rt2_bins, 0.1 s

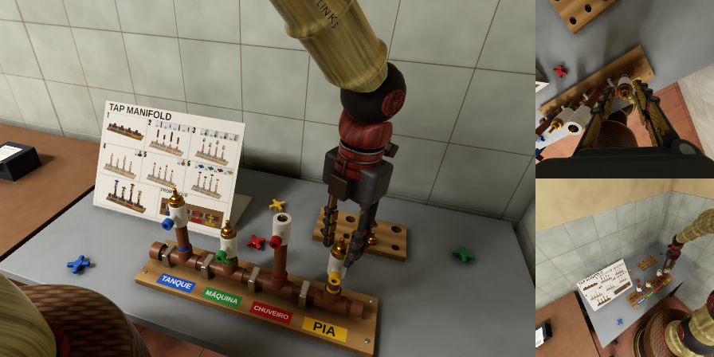R 251 -477 201, 0 1 -100, -75 -66 0, 41. Base. Camera -177 -322 638, 82 -4 -57, -4 -100 2

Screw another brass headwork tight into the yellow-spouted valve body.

0 128 128 128 128 128 148 176 128 128 128
